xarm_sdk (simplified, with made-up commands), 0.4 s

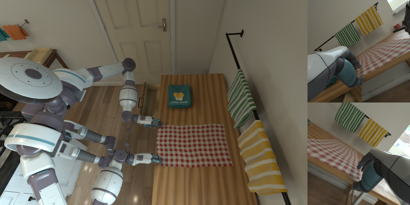R 617 -143 810, 48 1 -88, 88 0 48, 50, tips 21 23 153, 30 93 155, 6 93 154. L 609 125 809, 58 0 -81, -81 -1 -58, 34, tips 22 -32 153, 29 -85 154, 6 -88 154. Base. Camera 759 -404 1886, -15 57 -81, 99 9 -12
right.set_servo_cartesian([616.8, -142.9, 810.0, 151.4, -0.7, 90.4])
right.set_gripper_position(359)
right.move_thumb(21.1, 22.7, 153.1)
right.move_index(29.8, 93.3, 154.6)
right.move_middle(5.7, 93.5, 154.2)
left.set_servo_cartesian([608.9, 124.7, 809.1, -144.4, -0.1, -89.6])
left.set_gripper_position(240)
left.move_thumb(21.6, -32.1, 152.9)
left.move_index(29.5, -84.6, 154.4)
left.move_middle(6.1, -87.7, 154.2)
base.move(0.0, 0.0, 0.0)

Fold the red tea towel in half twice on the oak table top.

right.set_servo_cartesian([616.7, -142.9, 788.7, 150.0, -0.5, 90.4])
right.set_gripper_position(366)
right.move_thumb(21.2, 22.4, 153.1)
right.move_index(29.8, 93.5, 154.6)
right.move_middle(5.8, 93.8, 154.1)
left.set_servo_cartesian([608.7, 124.6, 791.9, -141.1, 0.1, -89.6])
left.set_gripper_position(270)
left.move_thumb(21.6, -29.1, 152.9)
left.move_index(29.5, -87.2, 154.4)
left.move_middle(6.0, -87.5, 154.2)
base.move(-0.1, 0.0, 0.0)
